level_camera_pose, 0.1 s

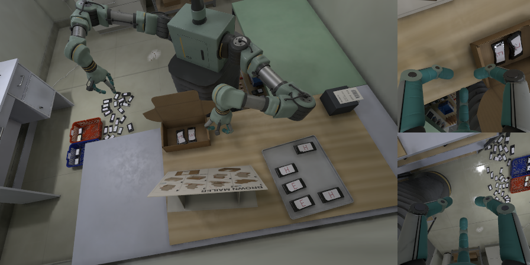R -567 726 623, 0 100 0, -82 0 57, 50, tips 0 -33 147, 28 16 147, -29 16 147. L -8 799 397, -13 99 -3, -95 -13 -28, 42, tips 0 29 133, 25 -15 132, -25 -14 133. Base. Camera 1785, -12 90 42, 99 13 0
R358681406500600500418500557050t500500500i500500500m500500500 L498700349487599497405487472042t500500500i500500500m500500500 B500500500

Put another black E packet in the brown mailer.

Rt500499500 L525701342493600497424492436042i501500500
